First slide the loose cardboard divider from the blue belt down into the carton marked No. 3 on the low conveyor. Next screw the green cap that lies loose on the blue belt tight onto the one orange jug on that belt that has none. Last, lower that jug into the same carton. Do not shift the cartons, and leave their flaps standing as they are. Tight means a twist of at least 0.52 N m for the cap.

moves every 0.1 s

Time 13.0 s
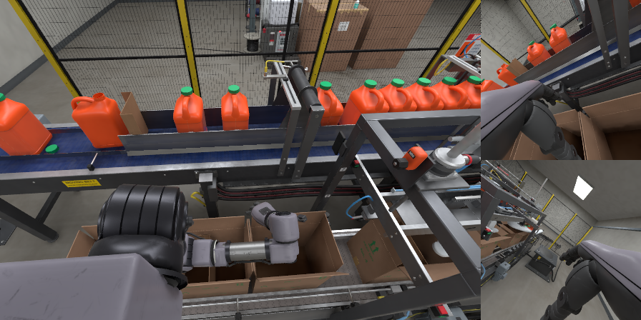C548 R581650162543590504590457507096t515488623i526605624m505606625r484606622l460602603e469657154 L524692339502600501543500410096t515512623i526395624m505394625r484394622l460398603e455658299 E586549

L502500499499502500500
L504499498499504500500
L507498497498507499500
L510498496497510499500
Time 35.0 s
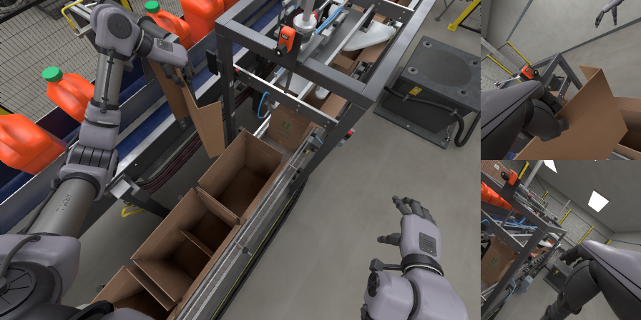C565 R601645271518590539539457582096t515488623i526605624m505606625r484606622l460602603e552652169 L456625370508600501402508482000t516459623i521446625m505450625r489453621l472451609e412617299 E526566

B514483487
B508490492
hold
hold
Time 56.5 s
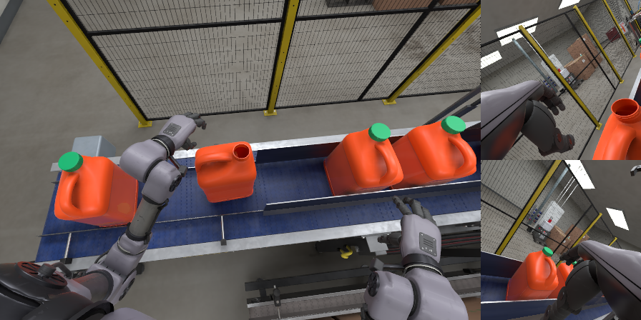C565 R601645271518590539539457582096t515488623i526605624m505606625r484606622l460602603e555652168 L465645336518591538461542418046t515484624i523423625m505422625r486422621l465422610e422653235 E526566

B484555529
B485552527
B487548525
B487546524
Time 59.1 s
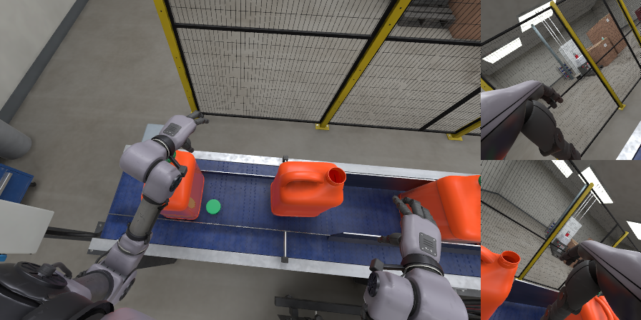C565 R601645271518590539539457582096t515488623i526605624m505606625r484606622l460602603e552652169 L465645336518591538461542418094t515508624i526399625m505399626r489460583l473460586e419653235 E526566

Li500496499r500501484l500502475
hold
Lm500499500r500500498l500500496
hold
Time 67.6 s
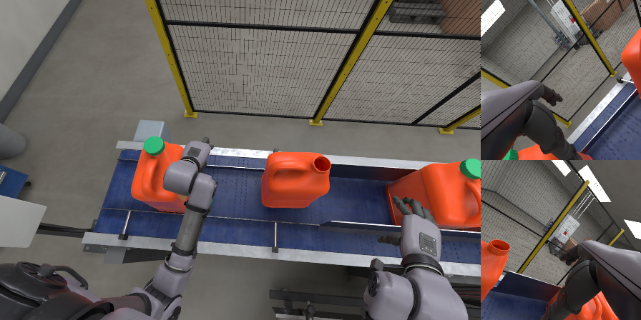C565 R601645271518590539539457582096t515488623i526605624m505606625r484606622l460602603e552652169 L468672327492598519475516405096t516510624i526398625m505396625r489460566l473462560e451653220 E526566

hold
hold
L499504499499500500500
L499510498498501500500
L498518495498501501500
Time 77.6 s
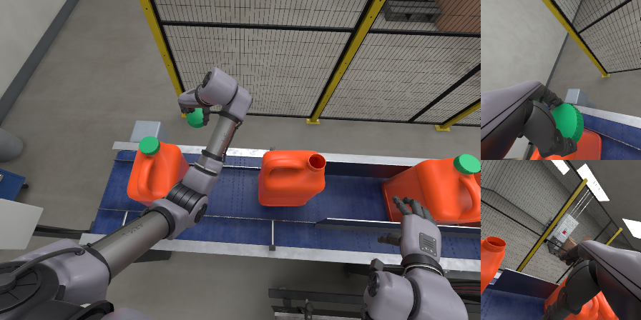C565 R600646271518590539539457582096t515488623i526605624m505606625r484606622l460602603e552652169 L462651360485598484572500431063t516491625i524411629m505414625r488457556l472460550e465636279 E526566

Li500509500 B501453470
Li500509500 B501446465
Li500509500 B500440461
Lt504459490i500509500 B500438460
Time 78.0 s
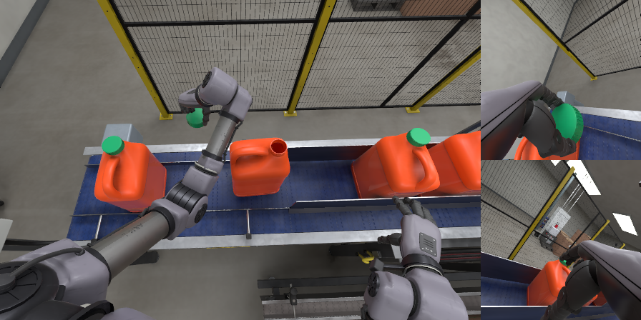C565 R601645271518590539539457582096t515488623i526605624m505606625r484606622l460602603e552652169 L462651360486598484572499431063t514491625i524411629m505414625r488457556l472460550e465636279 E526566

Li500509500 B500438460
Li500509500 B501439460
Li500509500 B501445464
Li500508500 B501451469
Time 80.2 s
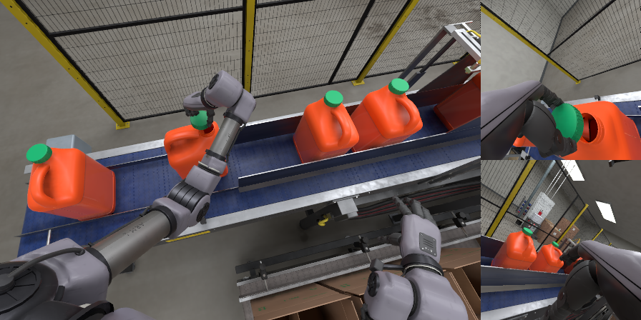C565 R601645271518590539539457582096t515488623i526605624m505606625r484606622l460602603e552652169 L465657361486598483578500437063t516491625i524411629m505414625r488457556l472460550e467635279 E526566

L508521504500490500500i501508500
L506520503500490500500i501508500
L504517502500492500500i501508500
L501514501500494500500t502459490i501508500
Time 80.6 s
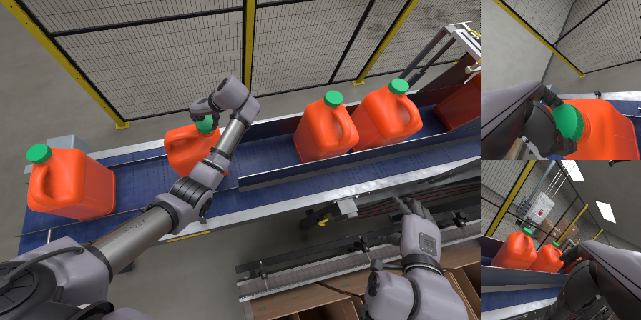C565 R601645271518590539539457582096t515488623i526605624m505606625r484606622l460602603e552652169 L467666362488597481585500448063t516491625i524411629m505414625r488457556l472460550e468632282 E526566

L500512500501495500500i501508500
L500510500i501508500
L500509500i501508500
L500507500i501508500
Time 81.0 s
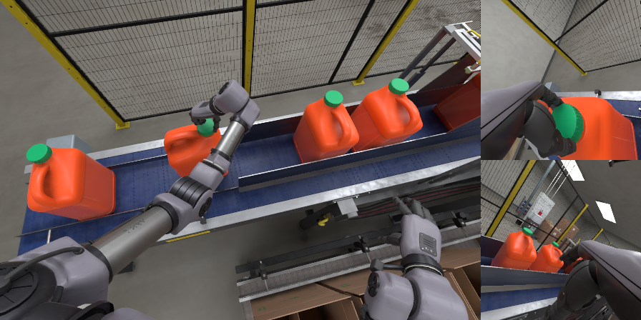C565 R601645271518590539539457582096t515488623i526605624m505606625r484606622l460602603e552652169 L467670362489598481587501451063t514491625i524411629m505414625r488457556l472460550e468632282 E526566

L500504500i501508500
L500504499t504459491i501508500
Li501508500
Li501508500
Li501507500
Lt505458490i501507500
L500504499499504500500i501507500
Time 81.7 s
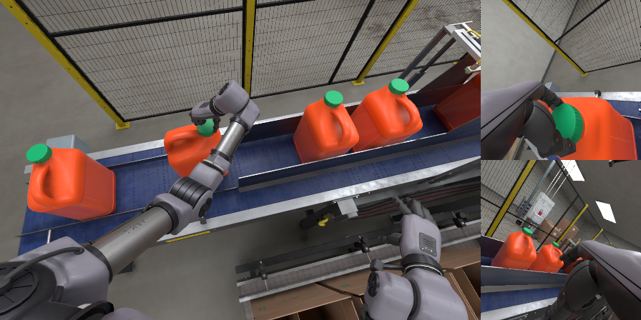C565 R601645271518590539539457582096t515488623i526605624m505606625r484606622l460602603e552652169 L467670362489598482587501451063t514491625i524411629m505414625r488457556l472460550e468632282 E526566

L500504499499511500500i501508500
L501505498499517500500i501508500
L501505498499519500500i501507500
L501505498499520500500i501507500
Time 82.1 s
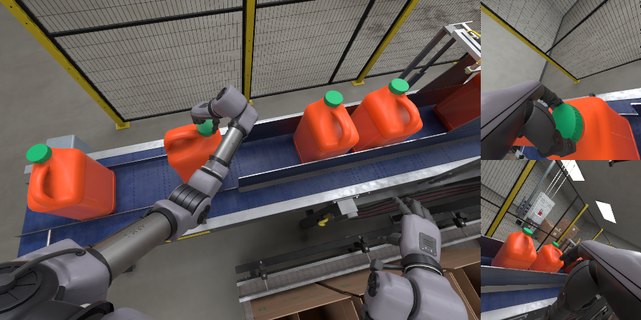C565 R601645271518590539539457582096t515488623i526605624m505606625r484606622l460602603e552652169 L467670362485598484575501434063t514491625i524411629m505414625r488457556l472460550e467636277 E526566

L501505498499519500500i501507500
L501505497499519500500i501508500m499525494
L501505497500520500500i501508500m499525494
L501505497500520499500i501507500m499525494
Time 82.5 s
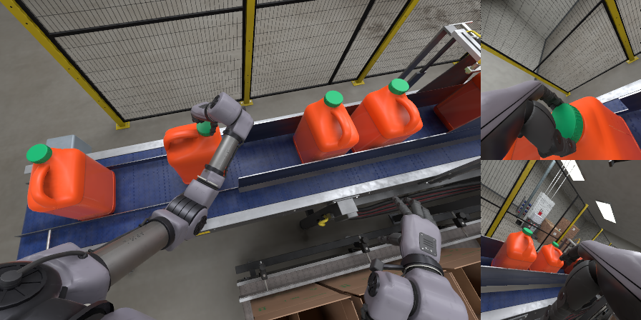C565 R601645271518590539539457582096t515488623i526605624m505606625r484606622l460602603e552652169 L467670362481598489554501416063t514491625i524411629m505414625r488457556l472460550e464641271 E526566

L501505497499520499500i501507500m499525494
L500505497499519500500t505459490i501507500m499525494
L500505497499519501500i501507500m499525494
L500505497499519500500i501507500m499525494
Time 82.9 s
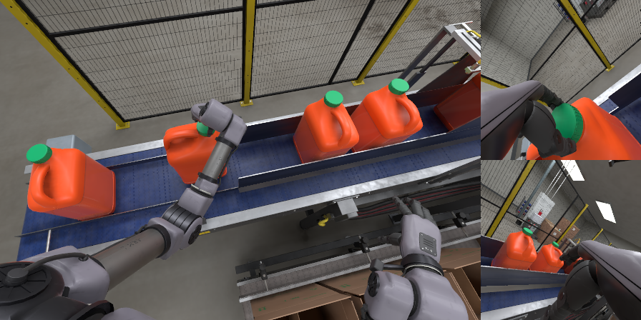C565 R601645271518590539539457582096t515488623i526605624m505606625r484606622l460602603e552652169 L467670362479598495528501404064t515491625i524411628m505414625r488457556l472460550e460645266 E526566

L500505498499520500500i501507500m499525494
L500505498499520500500i501508500m499525494
L501505497499520500500i501507500m499525494
L500505497499520500500i501507500m499525494
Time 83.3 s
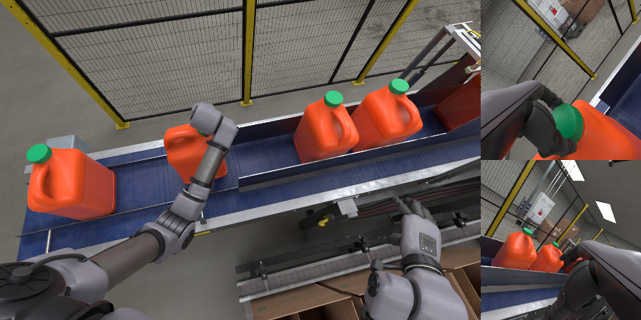C565 R601645271518590539539457582096t515488623i526605624m505606625r484606622l460602603e552652169 L468670362478598501499501400064t515491625i524411628m505414625r488457556l472460550e456647263 E526566

L499505497500520500500i501507500m499525494
L500505497500520500500i501507500m499525494
L500505498499519500500i501507500m499525494
L500505498499519500500i501507500m499525494
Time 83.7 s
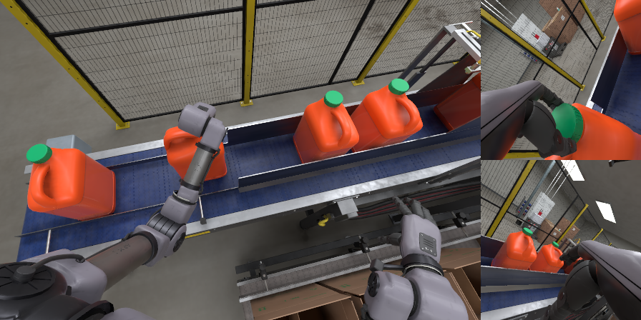C565 R601645271518590539539457582096t515488623i526605624m505606625r484606622l460602603e552652169 L467670362479598507471501404064t515491624i524411628m505414625r488457556l472460550e449649262 E526566

L499505498500519500500i501507500m499525494
L499505497500519500500i501507500m499525494
L499505498499520500500i501507500m499525494
L499505498499520500500i501507500m499525494
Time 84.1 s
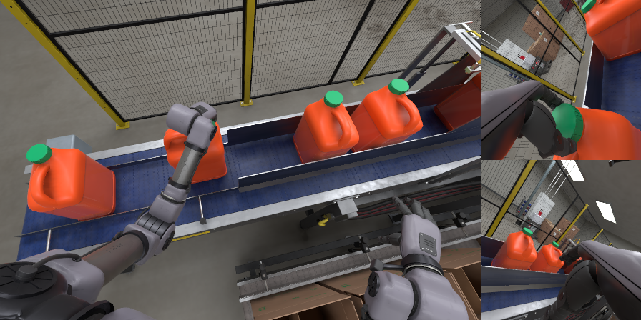C565 R601645271518590539539457582096t515488623i526605624m505606625r484606622l460602603e552652169 L467670361482598513445500416064t515491624i524411628m505414625r488457556l472460550e441649263 E526566

L499505498500520500500i501507500m499525494
L499505498500520500500i501507500m499524494
L499505498499520500500i501507500m499524494
L499505498499520500500i501507500m499524494
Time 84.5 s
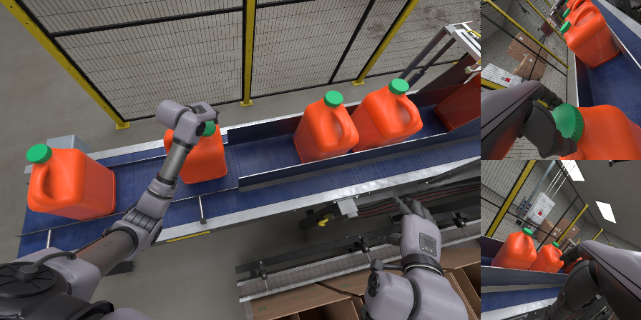C565 R601645271518590539539457582096t515488623i526605624m505606625r484606622l460602603e552652169 L467670361486597517423500436064t516491624i524411628m505414625r488457556l472460550e433648266 E526566

L499505498500519500500i501507500m499524494
L499505498500519500500i501507500m499524494
L499505498499520500500i502507500m499524494
L499505498499520500500i502507500m499524494
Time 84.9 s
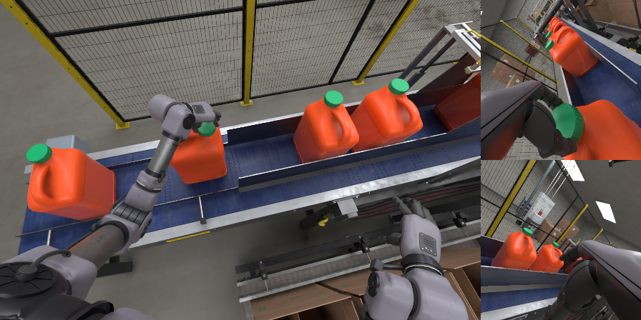C565 R601645271518590539539457582096t515488623i526605624m505606625r484606622l460602603e552652169 L467670361491597520408500460064t516491624i524411628m505414625r488457556l472460550e426645270 E526566

L499505499500520500500i502507500m499524494
L499505499500520500500t503458490i502507500m499524494
L499505499499520500500i502507500m499524494
L499505499499520500500i502507500m499524494
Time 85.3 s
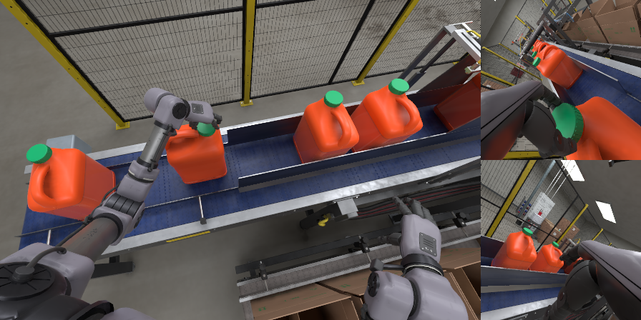C565 R601645271518590539539457582096t515488623i526605624m505606625r484606622l460602603e552652169 L467671361497597522401500488064t516491625i524411628m505414625r488457556l472460550e422642276 E526566

L499505499500519500500i502507500m499524494
L499505499500519500500i502507500m499524494
L500505499499520500500i502507500m499524494
L500505499499519500500t502458491i502507500
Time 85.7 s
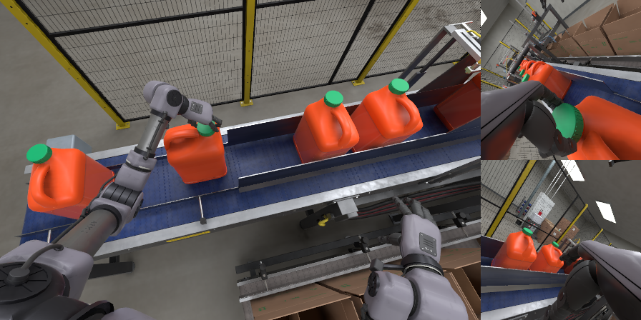C565 R601645271518590539539457582096t515488623i526605624m505606625r484606622l460602603e552652169 L467671361504598522401500516064t516491625i524411628m505414625r488457556l472460550e422638281 E526566

L500505499500515500500i502507500
L499505499500511500500i502507500m499524494
Li502506500m499524494
Li502506500m499524494
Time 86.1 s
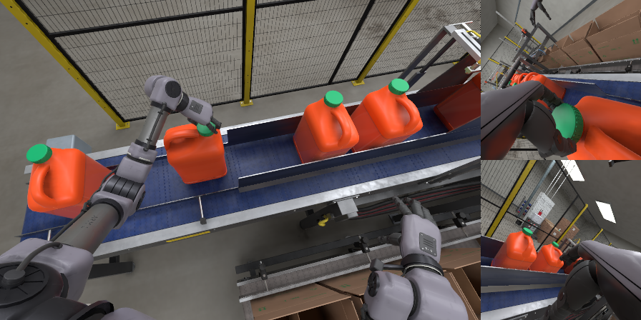C565 R601645271518590539539457582096t515488623i526605624m505606625r484606622l460602603e552652169 L466671361507598521405500531064t515492625i524411628m505414625r488457556l472460550e423636285 E526566

Li502506500m499524494
Li502506500m499524494
L501503499t501476497i501503500m499514498
L501501499t500498500i501500500m500501500
L501500499t500501500i500499500m500499500
L500499499i500498500
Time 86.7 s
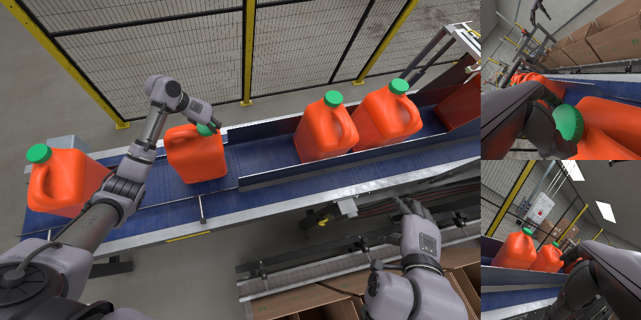C565 R601645271518590539539457582096t515488623i526605624m505606625r484606622l460602603e552652169 L467670361507598521405500531067t515495624i524411629m505413626r488457556l472460550e423636285 E526566

L500500500498501501500t500499500m500499500
L500500502492500503500t500499500m500499500
L500500504488500504500t500503500i500498500m500496500
L500500504487500505500t500509500i501491498m500490500r500502504l500502504
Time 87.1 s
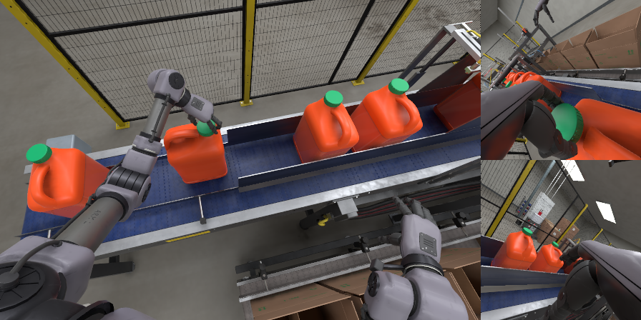C565 R601645271518590539539457582096t515488623i526605624m505606625r484606622l460602603e552652169 L466671361503600508405500531072t515496624i524409628m505410626r488457556l472460551e427633289 E526566

L501500502489497504500t500511499i501486496r500503506l501503505
L501500501494489502500t500507500r500503507l501502506
L500501499498478501500r500501506l500501505
L499501499500464500500r500500504
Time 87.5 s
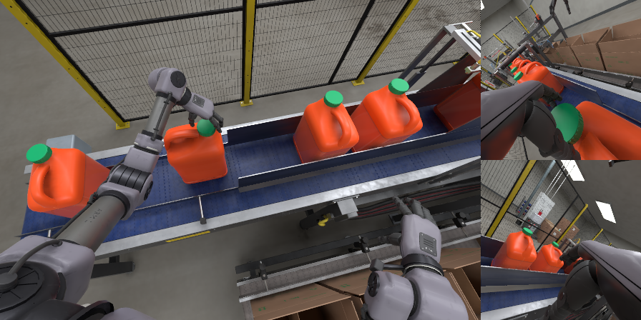C565 R601645271518590539539457582096t515488623i526605624m505606625r484606622l460602603e552652169 L466671361499600500400500507091t515505624i526396624m505402626r489460564l473463558e429632290 E526566

L500501499501456500500t500499500i500499500l500500502
L500500499501453500500i500499500r500500501
L501500499501452499500r500500501l500500501
L501500499501452499500
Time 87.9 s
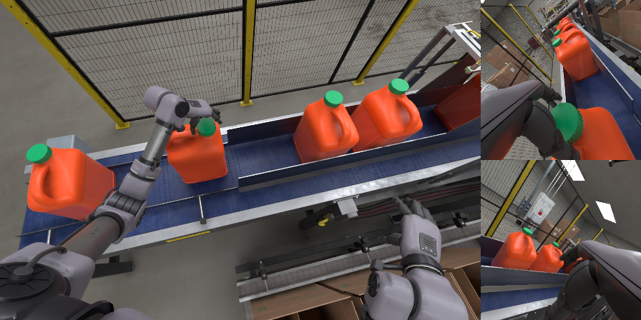C565 R601645271518590539539457582096t515488623i526605624m505606625r484606622l460602603e552652169 L466671361500600500420500440091t515504624i526394624m505402626r489460566l473463559e423642276 E526566

L502500499500452500500
L502500500500452501500
L501500500501453501500
L501500500501452501500
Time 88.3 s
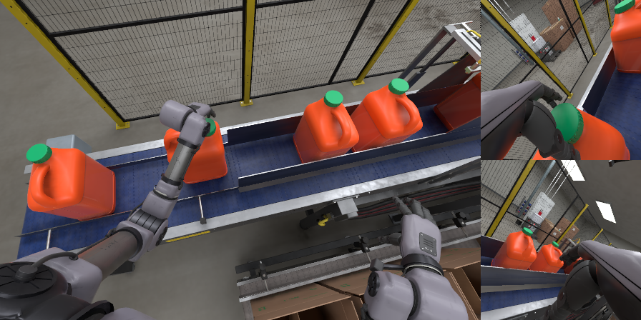C565 R601645271518590539539457582096t515488623i526605624m505606625r484606622l460602603e552652170 L467671361501600500479500402091t515504624i526394624m505402626r489460566l473463560e437649265 E526566

L501501499500452501500i500501500
L502500500500452501500i500502501
L502500501500453502500i500502501
L501500501500453502500i500502501
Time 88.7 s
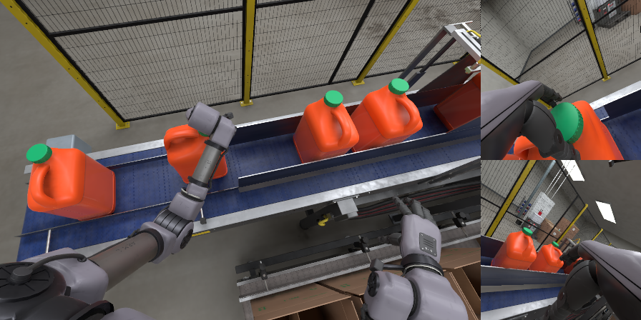C565 R601645271518590539539457582096t515488623i526605624m505606625r484606622l460602603e552652170 L467671361501600500550499413090t515504624i526396625m505402626r489460566l473463560e455647264 E526566

L501500500500452501500i500503501
L501500501499453501500i500503500
L501499501499456501500
L501499501499464501500i500502500
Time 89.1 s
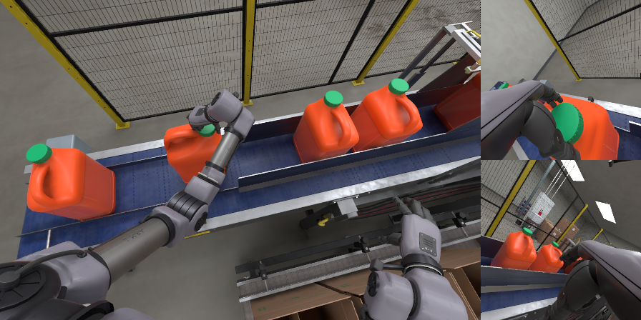C565 R601645271518590539539457582096t515488623i526605624m505606625r484606622l460602603e552652169 L467671361501600500593499463088t515504624i525400626m505402626r489460566l473463560e465639274 E526566

L501500500499475501500i500502500
L500499500500488501500
hold
hold
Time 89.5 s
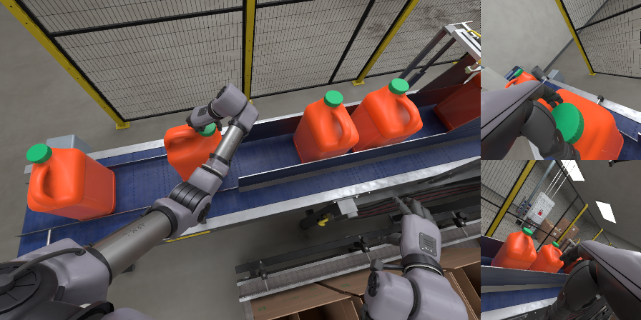C565 R601645271518590539539457582096t515488623i526605624m505606625r484606622l460602603e552652169 L467671361500600500598500479087t515504624i525402626m505402626r489460566l473463560e467635279 E526566

hold
Lt500496500i500502500m500502500
Lt500495500i500504500m500504500
Lt500495500m500504500
Lt500495500i500504500m500504500
Lt500495500i500504500m500505500
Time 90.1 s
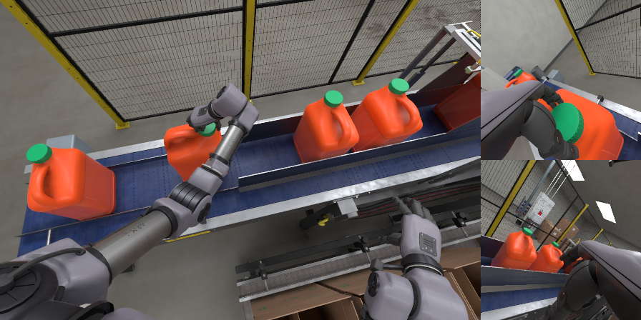C565 R601645271518590539539457582096t515488623i526605624m505606625r484606622l460602603e552652169 L467671361500600500598500479076t515498624i525407626m505406626r489460566l473463560e467635279 E526566

Lt500495500m500505500
Lt500495500i500504500m500505500
Lt500495500m500505500
Lt500496500i500504500m500499500
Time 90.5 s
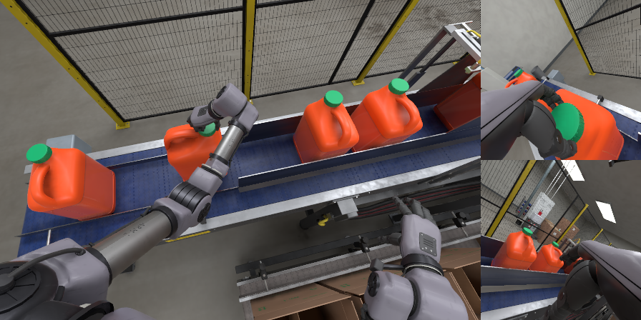C565 R601645271518590539539457582096t515488623i526605624m505606625r484606622l460602603e552652169 L467671361500600500598500479066t515493624i524411626m505411626r489460566l473463560e467635279 E526566

Lt501487500i500505500m500506499r500500499l500500499
Lt502471496i499513500m500514497r500500497l500500498
Lt503457489i498521498m500522495l500500497
Li498522499r500500497
Lt503457488i498524497m500524495r500500497l500500498
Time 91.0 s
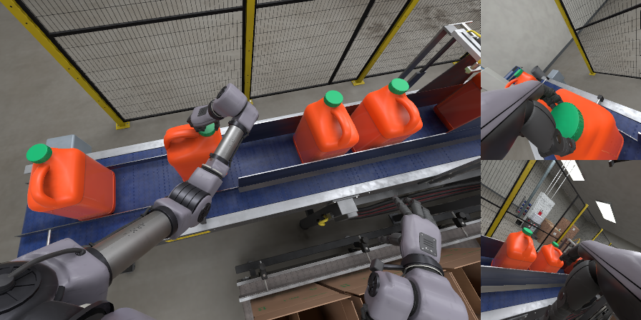C565 R601645271518590539539457582096t515488623i526605624m505606625r484606622l460602603e552652169 L467671361500600500598500479062t514489624i524411626m505412625r489460562l473463557e467635279 E526566

Ll500500498
Lr500500497l500500498
hold
Lt505457488i498523498r500499497l500499498
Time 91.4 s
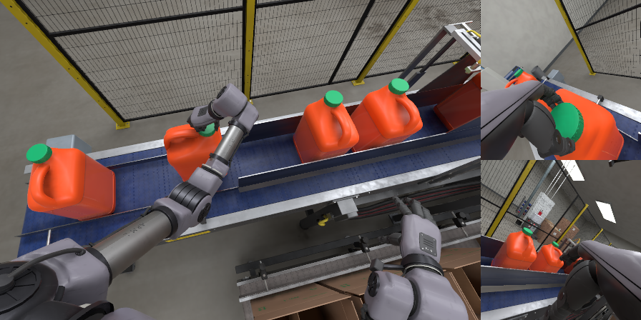C565 R601645271518590539539457582096t515488623i526605624m505606625r484606622l460602603e552652169 L467671361500600500598500479062t514490624i524412625m505413625r489460559l473463554e467635279 E526566

hold
hold
Lt506457488r500499498l500499498
hold
L500501500500504500500
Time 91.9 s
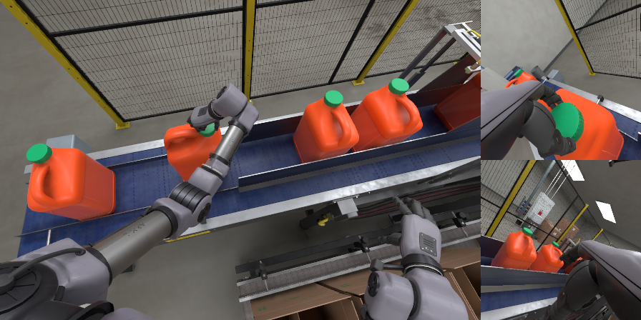C565 R601645271518590539539457582096t515488623i526605624m505606625r484606622l460602603e552652169 L467671361500600500598500479062t515490624i524412625m505413625r488458556l472461552e467635279 E526566

L500503500500511500500
L500505500500522500500m500523495r500499500l500499499
L500505499499536500500
L500505498499544500500
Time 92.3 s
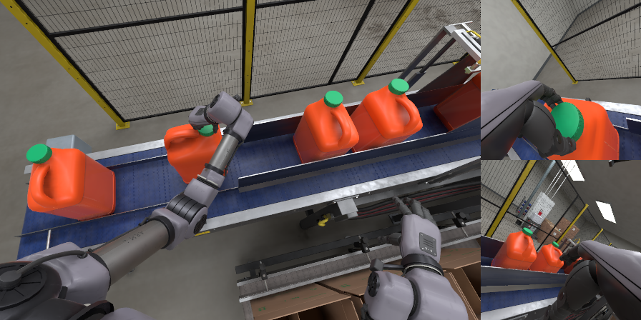C565 R601645271518590539539457582096t515488623i526605624m505606625r484606622l460602603e552652169 L467671361500600500582500442062t515490624i524412625m505413625r488457556l472460551e465640273 E526566

L499505498500548500500
L499505498500550499500
L499505498500548499500
L499505499500548500500
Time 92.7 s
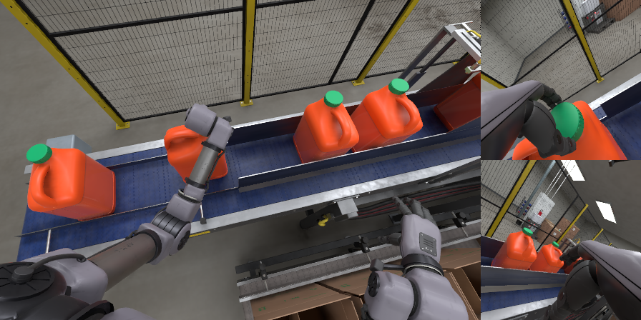C565 R601645271518590539539457582096t515488623i526605624m505606625r484606622l460602603e552652169 L467671361500600500522500402062t515490624i524412625m505413625r488457556l472460550e453648263 E526566

L500505499500548500500
L500505499499548499500
L499505498499549499500
L499505499499549499500
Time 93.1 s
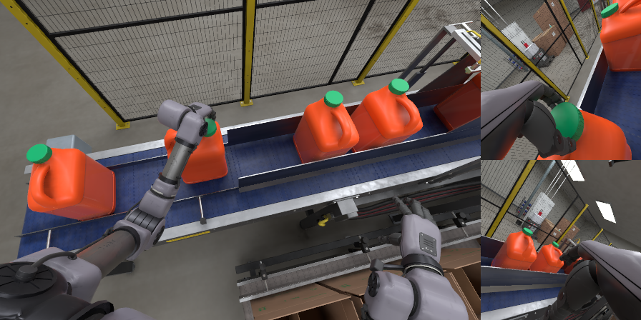C565 R601645271518590539539457582096t515488623i526605624m505606625r484606622l460602603e552652169 L467671361499600501453500412062t515490624i524412625m505413625r488457556l472460550e435648266 E526566

L499505499499549499500
L499505499499549500500
L499505499499549500500
L499505499499548499500
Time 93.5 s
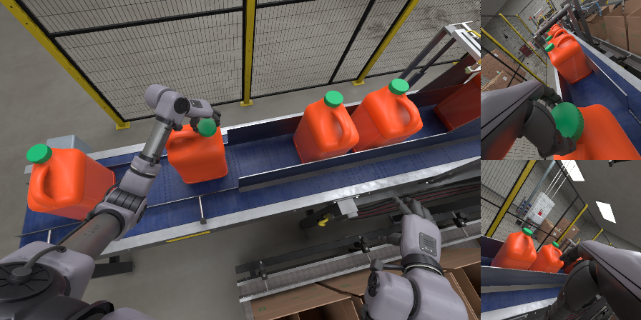C565 R601645271518590539539457582096t515488623i526605624m505606625r484606622l460602603e552652169 L466672362499600501406500466062t515490624i524412625m505413625r488457556l472460550e423641278 E526566

L499505499499547499500
L499505499499544500500
L500504498499538500500
L500504498498527501500
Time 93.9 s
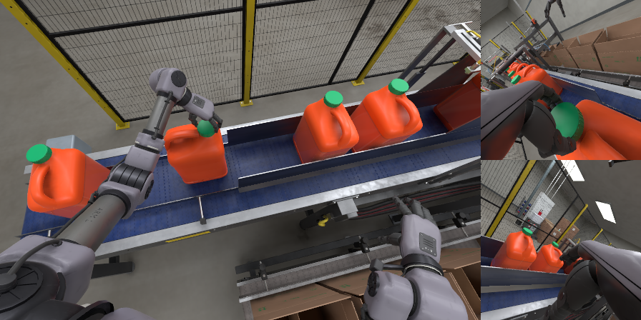C565 R601645271518590539539457582096t515488623i526605624m505606625r484606622l460602603e552652169 L466672362501600501403501525062t516490624i524412625m505413625r488457556l472460550e429632291 E526566

L500504498499513501500
hold
hold
hold
L499502498t501475496i499513499m500513498
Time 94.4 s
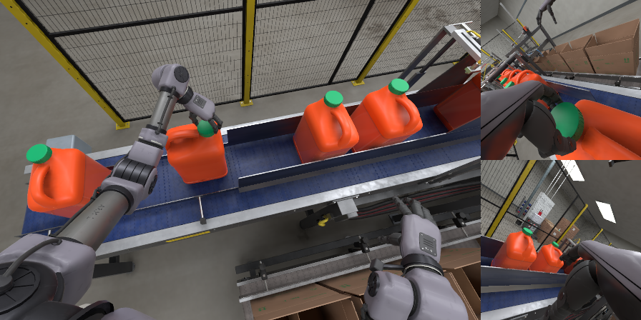C565 R601645271518590539539457582096t515488623i526605624m505606625r484606622l460602603e552652169 L467672362500600501405500531062t516490624i524412625m505413625r488457556l472460550e432629294 E526566

L499500498t500498500i500501500m500501500
L499499499t500501500i500499500m500499500
L499499500499499500500
L500499500500493500500t501500500i500499500
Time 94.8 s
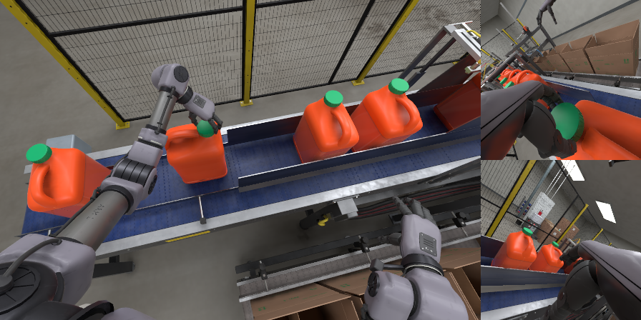C565 R601645271518590539539457582096t515488623i526605624m505606625r484606622l460602603e552652169 L466671361500600500405500531067t515492624i524410625m505411625r488457556l472460550e432629294 E526566

L500500500500484500500m500499500
L500501499500470500500t501503500i500496500m500496500
L500501499500458500500t500508499i501493500m500492500r500502504l500502504
L500501498500453500500t500513499i501490500m500490500r500501505l500501504
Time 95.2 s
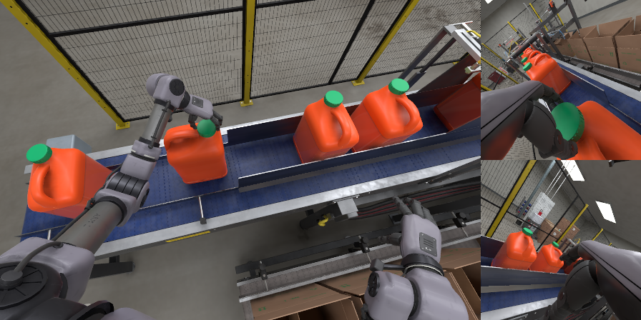C565 R601645271518590539539457582096t515488623i526605624m505606625r484606622l460602603e552652169 L466671361500600500401500488074t516496624i525406625m505407625r488458557l472461551e425636285 E526566

L501500499500452500500t500510500i501491500m500491500r500501505l500501504
L501500499501452500500t500504500i500496500m500496500r500501505l500501505
L501500499501452500500t500500501i500501500r500501505
L501501499501453500500m500502500r500501504l500501503
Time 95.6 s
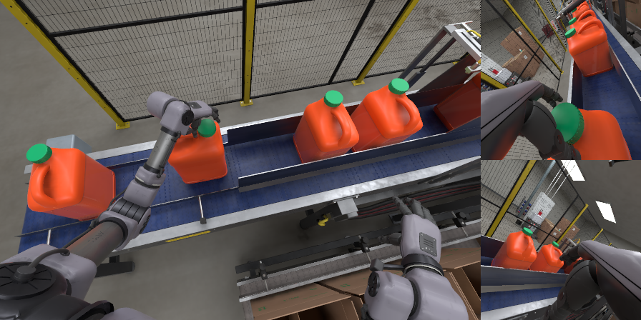C565 R601645271518590539539457582096t515488623i526605624m505606625r484606622l460602603e552652169 L466671361500600499433500425091t515505624i526399625m505399625r489459564l473462558e427646270 E526566

L502501500501453500500t500499500i500502500m500503500l500500502
L502500500500452501500i500502500m500503500
L501500500500453501500i500503500
L501500500500453501500
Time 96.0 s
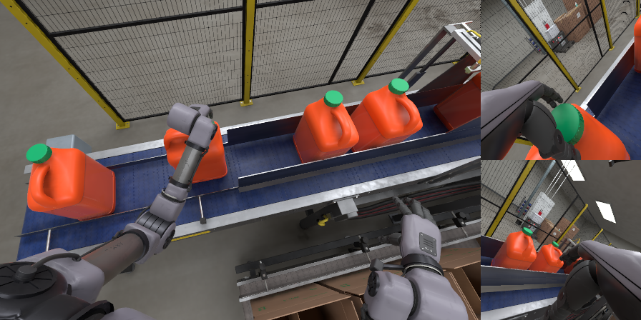C565 R601645271518590539539457582096t515488623i526605624m505606625r484606622l460602603e552652170 L467671361501600500498500400087t516504624i525402625m505402625r489460566l473462560e444649263 E526566

L502500500500451501500
L502500501500452502500
L502500501500452502500
L501500501500452501500
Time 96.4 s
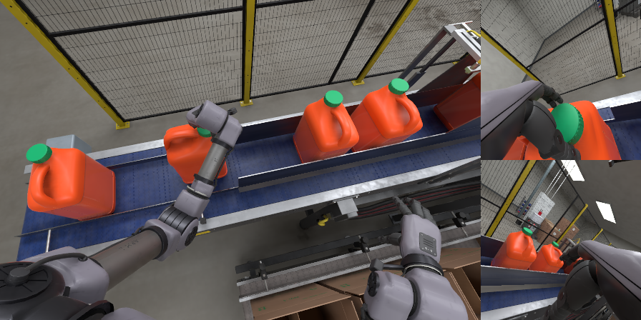C565 R601645271518590539539457582096t515488623i526605624m505606625r484606622l460602603e552652170 L467672361501600500565500424086t516504624i525403625m505402625r489460566l473462560e460645267 E526566

L501500500500453501500
L501499500499460501500
L501499501499469501500
L500499501499483501500
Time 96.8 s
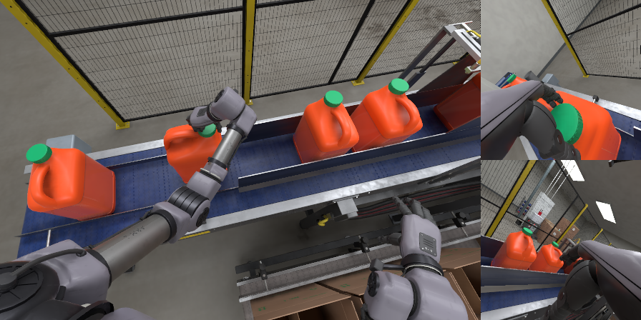C565 R601645271518590539539457582096t515488623i526605624m505606625r484606622l460602603e552652169 L467671362500600501596500474086t516504624i525403625m505402625r489460566l473462560e467636278 E526566

hold
L500500499500499500500
hold
hold
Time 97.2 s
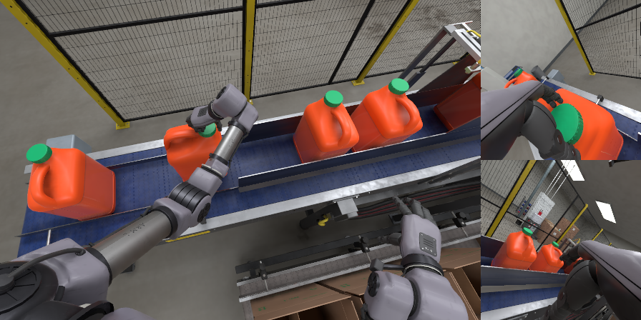C565 R601645271518590539539457582096t515488623i526605624m505606625r484606622l460602603e552652169 L467671361500600500598500479086t516504624i525403625m505402625r489460566l473462560e467635279 E526566

Lt499496500i500502500m500502500
Lt499493500i500505500m500505500
Lt500493500m500505500
Lt500494500i500505500m500505500
Lt500494500i500505500m500505500
